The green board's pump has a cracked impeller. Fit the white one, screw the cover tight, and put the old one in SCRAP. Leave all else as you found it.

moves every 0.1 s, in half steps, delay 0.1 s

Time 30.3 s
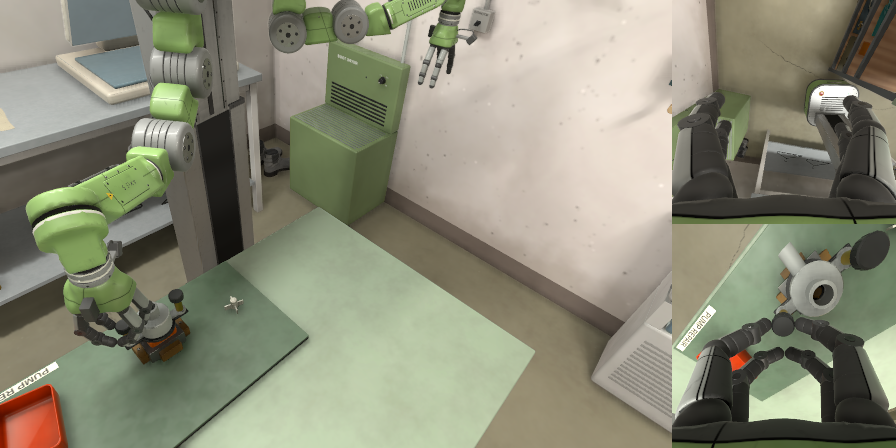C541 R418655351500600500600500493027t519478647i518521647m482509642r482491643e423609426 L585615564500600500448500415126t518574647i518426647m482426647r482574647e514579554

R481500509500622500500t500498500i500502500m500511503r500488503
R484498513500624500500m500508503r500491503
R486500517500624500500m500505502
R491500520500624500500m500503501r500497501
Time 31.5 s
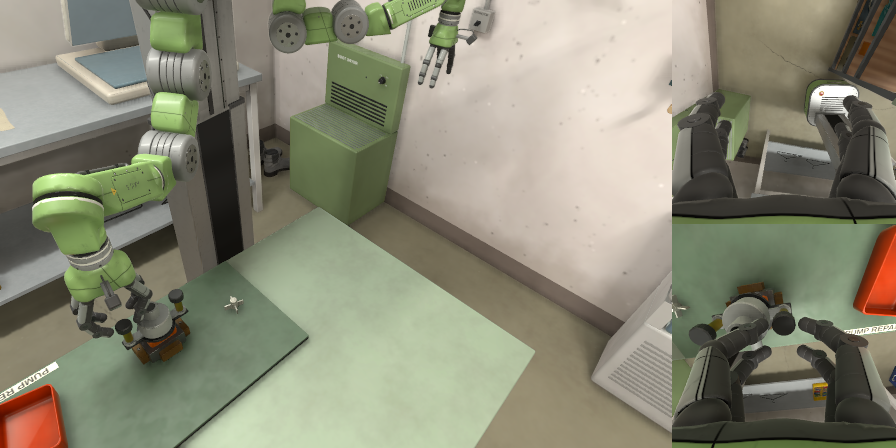C541 R416656359500600500415500448033t519476647i518524647m482524646r482476647e423619431 L585615564500600500448500415126t518574647i518426647m482426647r482574647e514579554

hold
hold
R497498500500498500500t500506500i500494500m500495500r500506500
R497498500500496500500t500511500i500489500m500489500r500511500
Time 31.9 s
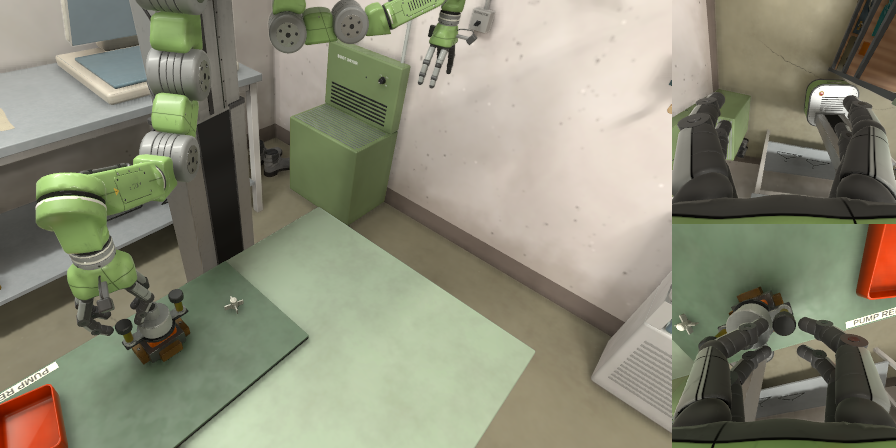C541 R416656359500600500413500451030t519477647i518523647m482523647r482477647e423619431 L585615564500600500448500415126t518574647i518426647m482426647r482574647e514579554

R497500500500494500500t500504499i500494499m500495499r500506499
R497500500500488500500t500508497i500488496m500489496r500511496
R494500498500462500500t500513494i500481492m500485493r500515493
R490500493500430500500t500514494i500480491m500485493r500515493
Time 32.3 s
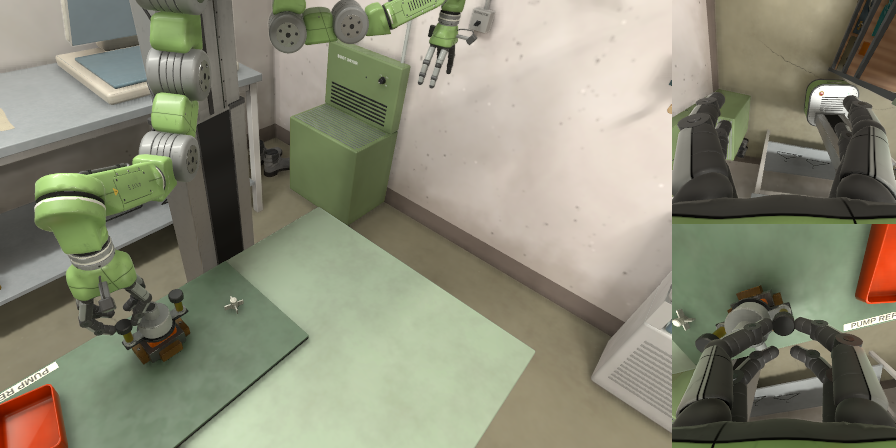C541 R416656359500600500420500440021t519482646i518519647m482510643r482491643e423618431 L585615564500600500448500415126t518574647i518426647m482426647r482574647e514579554

R488498489500402500500t500515495i500479492m500489496r500511496
R489498487500386500500i500479492
R492498484500378500500
R496500482501376498500t500515494
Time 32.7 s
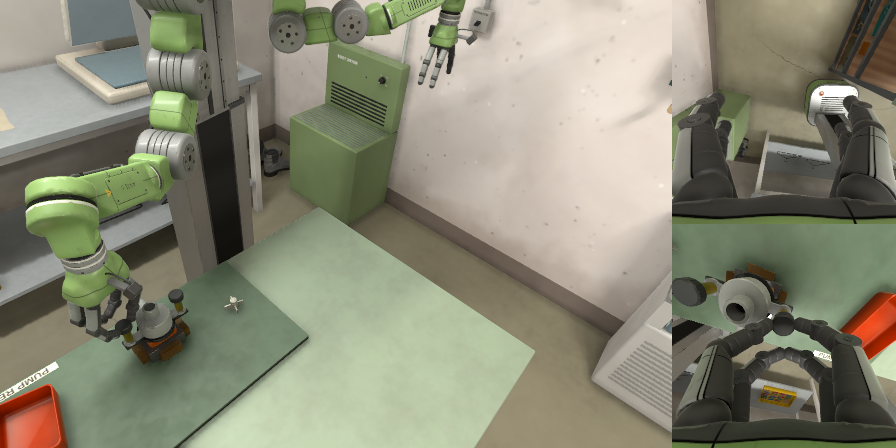C541 R414656356500600500484500401021t519482647i518518647m482506642r482494642e422616429 L585615564500600500448500415126t518574647i518426647m482426647r482574647e514579554

R501500481501376498500
R504500483500376500500
R509500484498376499500
R512500486498376499500
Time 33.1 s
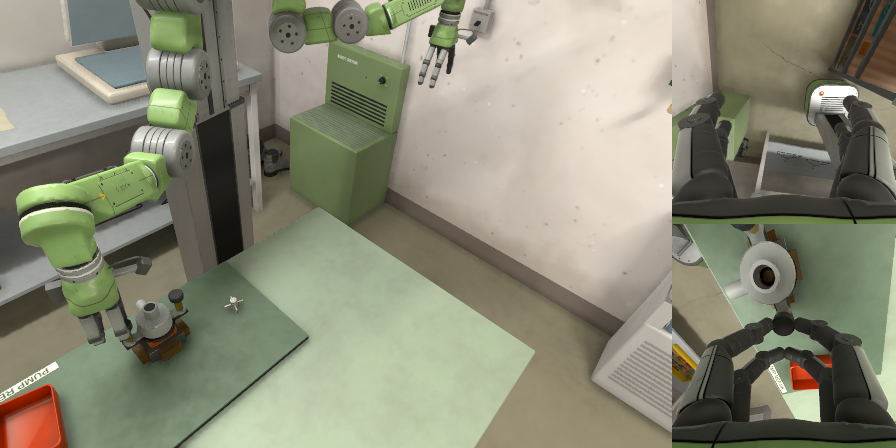C541 R415656352500600500567500425020t519482647i518518646m482506642r482494643e422612426 L585615564500600500448500415126t518574647i518426647m482426647r482574647e514579554

R514500490500376500500
R516500494500376500500
R518500498500378500500
R516500502500388500500
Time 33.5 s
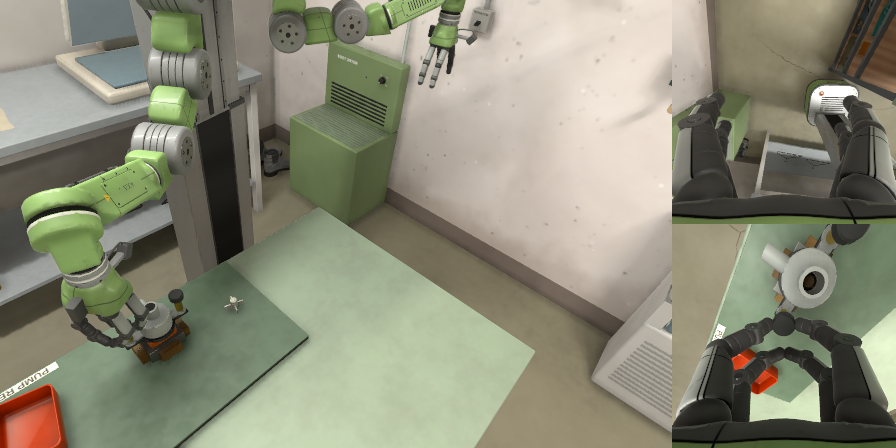C541 R419656350500600500600500505020t519482647i518518647m482506642r482494643e423610425 L585615564500600500448500415126t518574647i518426647m482426647r482574647e514579554

R509500504500428500500
R503500502498472499500
R499500502
R499500502501500498500
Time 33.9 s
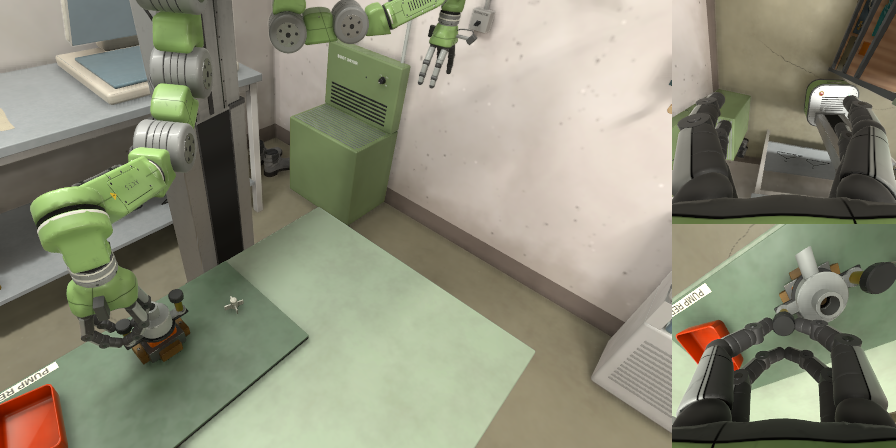C541 R420656351500600500593500536020t519482647i518518647m482506642r482494643e424609426 L585615564500600500448500415126t518574647i518426647m482426647r482574647e514579554

hold
hold
R497500500500502500500t500511496i500484494m500494497r500506497
R497500500500506500500t500504499i500494498m500498499r500502499
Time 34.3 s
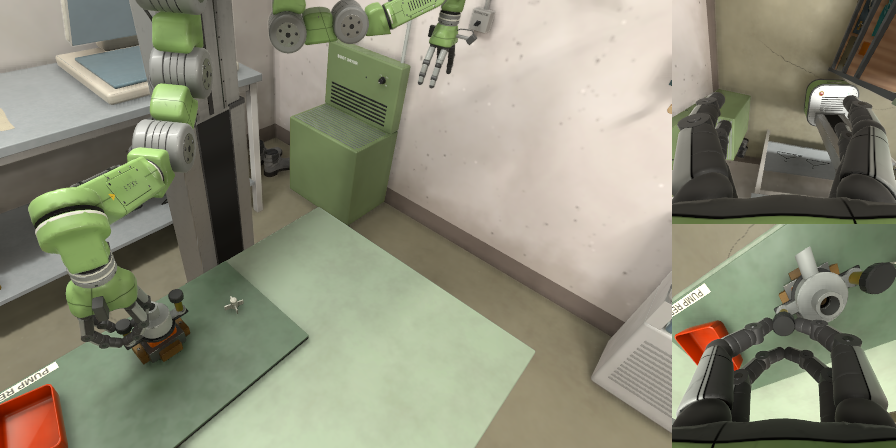C541 R420656351500600501593500536021t519482647i518518647m482506642r482494643e424609426 L585615564500600500448500415126t518574647i518426647m482426647r482574647e514579554

R497500500500510500500t500499500i500501500m500501500r500499500
R496500499498518499500t500499500i500501500m500501500r500499500
R491500499497546500500t500498500i500502500m500502500r500498500
R486500500499580502500t500498500i500502500m500502500r500498500
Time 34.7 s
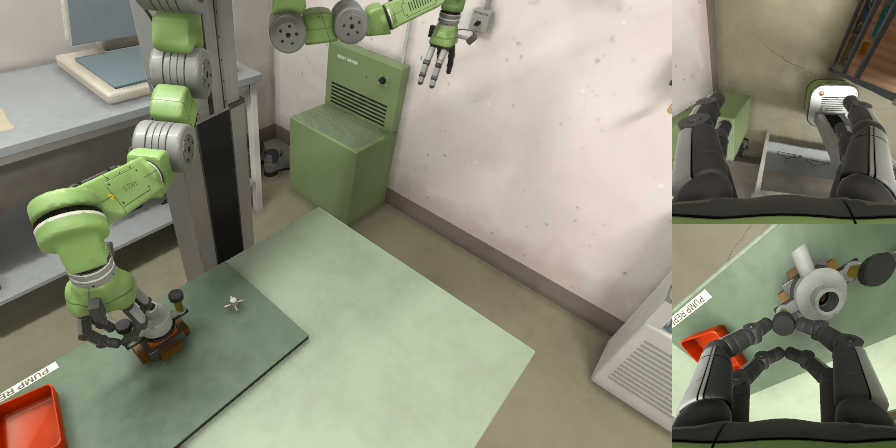C541 R419656350500600500598500519025t519480647i518521647m482508643r482492643e424610426 L585615564500600500448500415126t518574647i518426647m482426647r482574647e514579554

R483498503500604500500t500494500i500505500m500508501r500492501
R481498506500618500500t500496500i500504500m500512503r500488503
R480498511500624500500t500498500i500502500m500512503r500488503
R484498513500624500500m500509502r500491502
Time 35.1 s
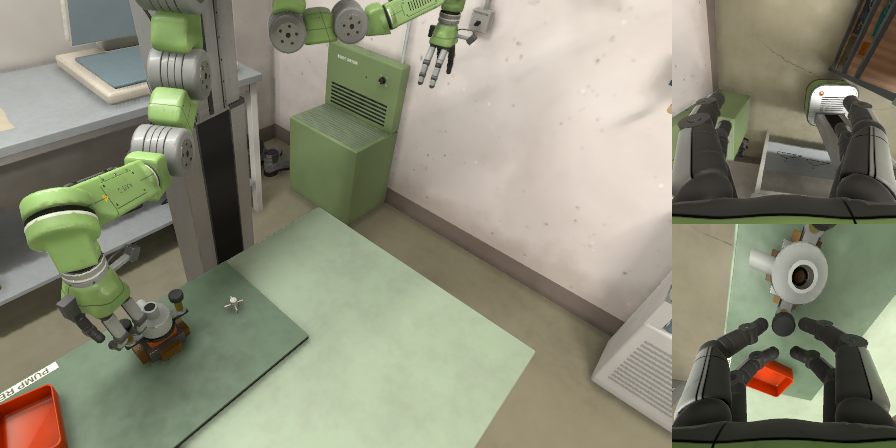C541 R416656351500600500582500442034t519475647i518524647m482518645r482482645e422612425 L585615564500600500448500415126t518574647i518426647m482426647r482574647e514579554

R488500516500624500500m500505501r500495501
R490500517500624500500m500503501r500497501
R493498520499624502500
R498498520499624502500
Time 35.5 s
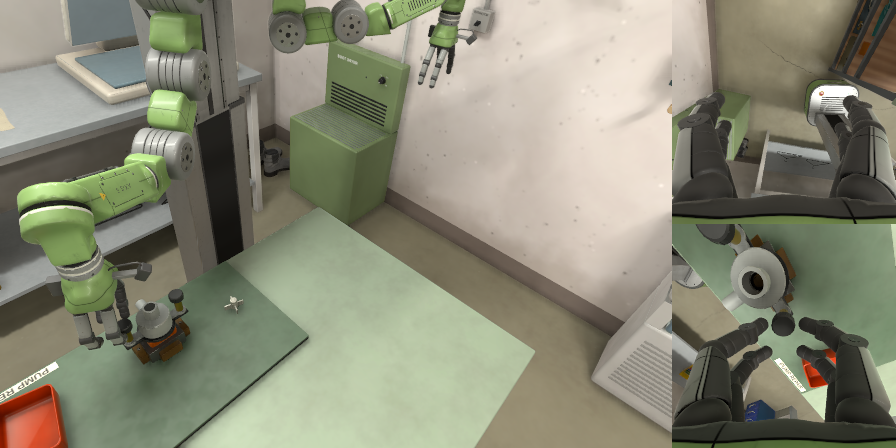C541 R414656355500600500506500400033t519475647i518524647m482523646r482477647e422615428 L585615564500600500448500415126t518574647i518426647m482426647r482574647e514579554

R503500520500622500500
R507500517500622500500
R510498517500614500500
R511498513500598500500
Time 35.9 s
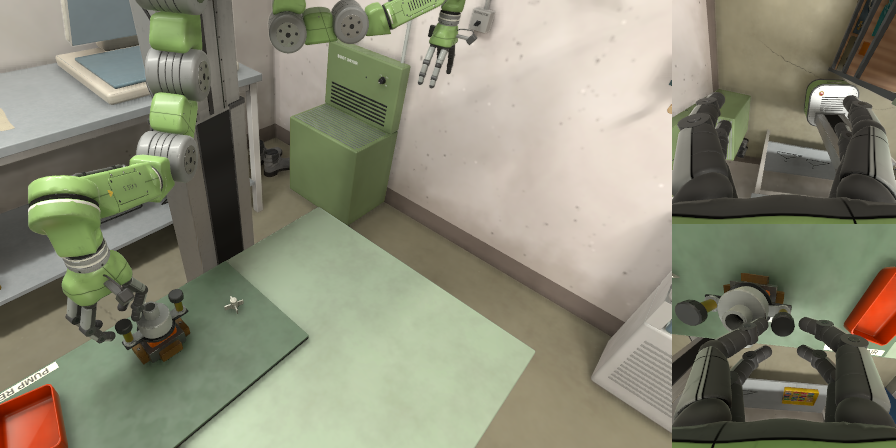C541 R415656358500600500428500430033t519475647i518524647m482524646r482477647e423618430 L585615564500600500448500415126t518574647i518426647m482426647r482574647e514579554

R505500506500560500500
R500500503
hold
R499498502500500500500
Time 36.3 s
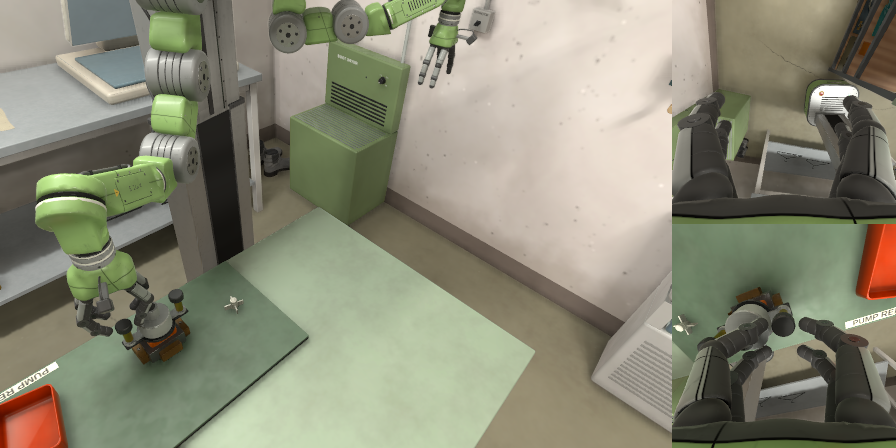C541 R416656359500600500412500452033t519475647i518524647m482524646r482477647e423619431 L585615564500600500448500415126t518574647i518426647m482426647r482574647e514579554

hold
Rt500504500i500496500m500498500r500503500
R499500502498496499500t500510500i500491500m500492500r500509500
R499500502498494499500t500502499i500497499m500498499r500502499
R496500502500494500500t500506497i500491497m500491497r500509497
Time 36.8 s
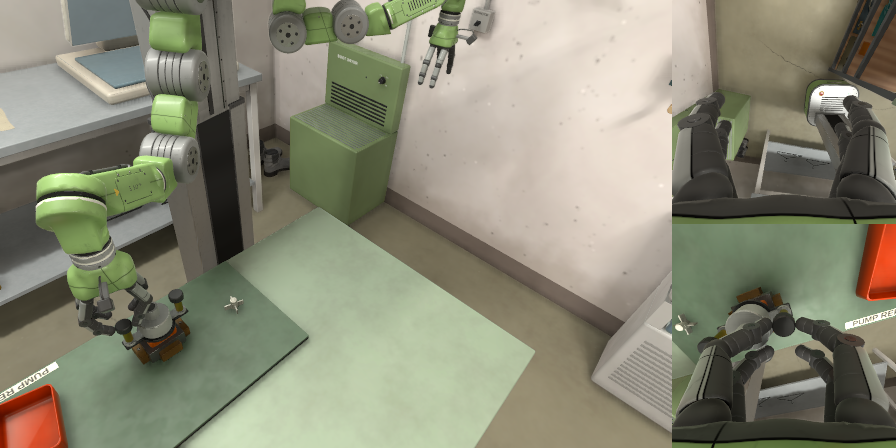C541 R416656359500600499414500450024t519481647i518520647m482519646r482482647e423619431 L585615564500600500448500415126t518574647i518426647m482426647r482574647e514579554

R496500502501490498500t499511496i500484494m500486495r500514495
R494498498501462498500t500514495i500480492m500482493r500518493
R490498493500430500500m500487495
R488498489500402500500t500514495i500480492m500492497r500508497
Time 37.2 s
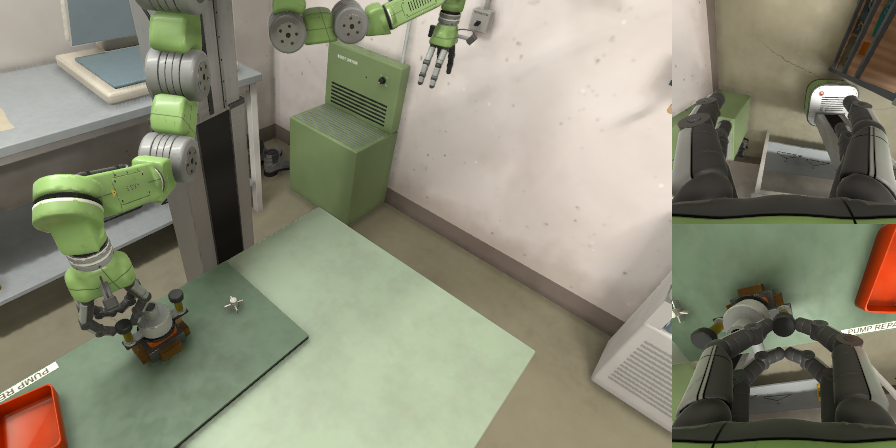C541 R415656358500600500430501429021t519482646i518518646m482506641r482494642e422618430 L585615564500600500448500415126t518574647i518426647m482426647r482574647e514579554

R489498487498386499500
R493498483498378499500
R497498483500376500500
R500496483499376502500
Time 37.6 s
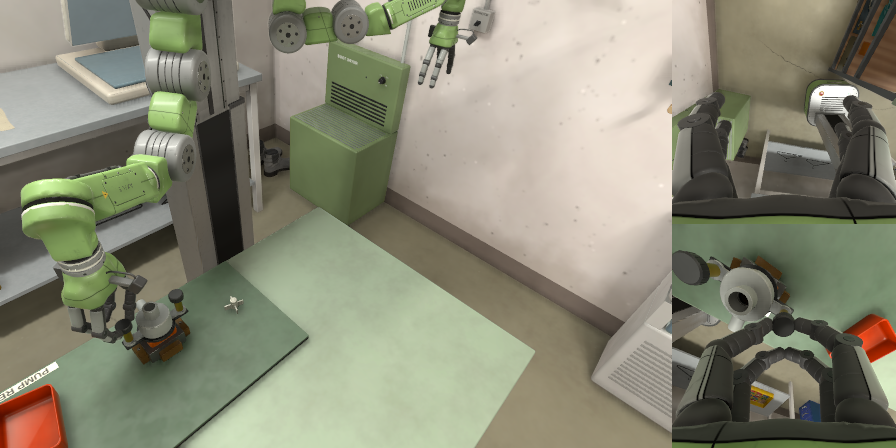C541 R414656355500600501507500400020t519482646i518518646m482506642r482494642e422616428 L585615564500600500448500415126t518574647i518426647m482426647r482574647e514579554

R504498483498376499500
R509498484498376499500
R514498488500376500500
R516498492500376500500
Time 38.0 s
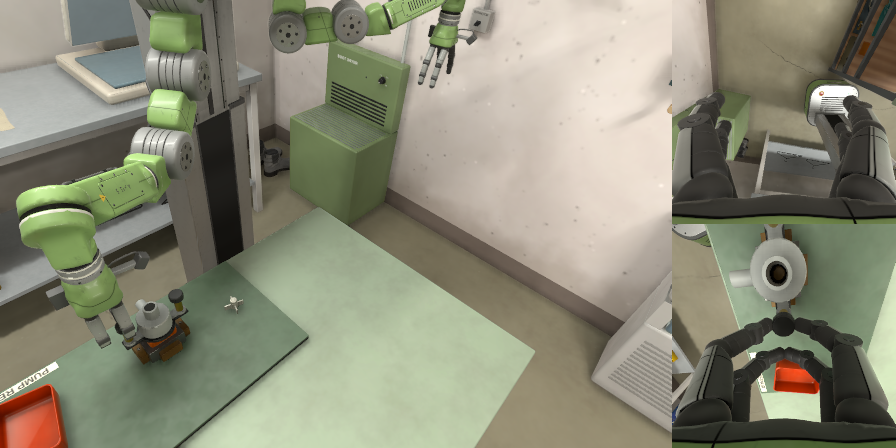C541 R416656351500600500582500443020t519482646i518518646m482506642r482494642e422613425 L585615564500600500448500415126t518574647i518426647m482426647r482574647e514579554

R516498494498376499500
R517498500498378499500
R515498503500390500500
R509498504500430500500
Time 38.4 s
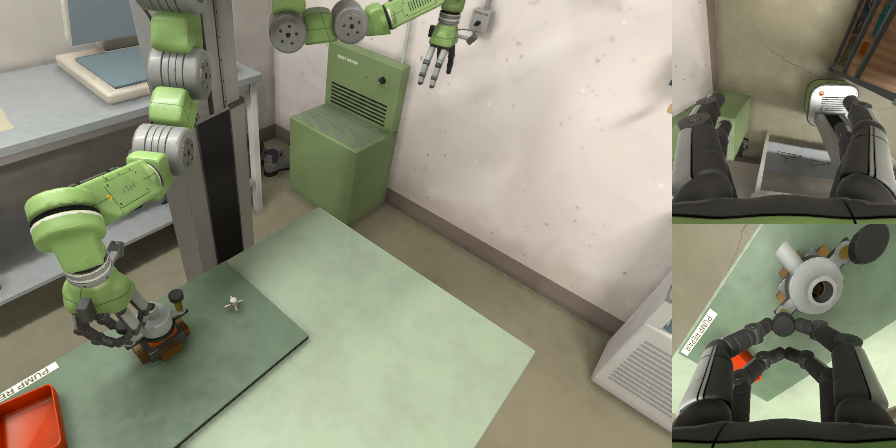C541 R419656351500600500597500524020t519482646i518518646m482506642r482494642e424611426 L585615564500600500448500415126t518574647i518426647m482426647r482574647e514579554

R503498502500472500500
hold
hold
R499498502498504499500t500511496i500485495m500495498r500505498
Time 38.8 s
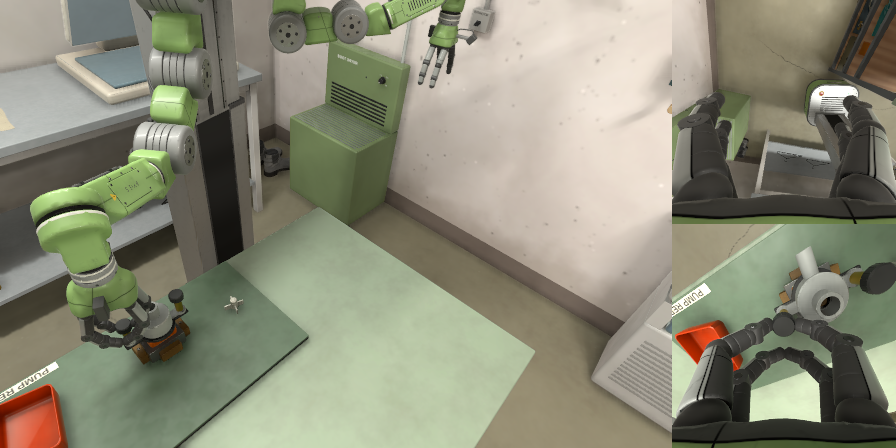C541 R420656351500600500593500536020t519482646i518518646m482506642r482494642e424610426 L585615564500600500448500415126t518574647i518426647m482426647r482574647e514579554

R499498502498506499500t500504499i500495499m500498500r500502500
R497498500501510498500t500499500i500501500m500501500r500499500
R497498500501518498500t500499500i500501500m500501500r500499500
R493500500500548500500t500498500i500502500m500502500r500498500
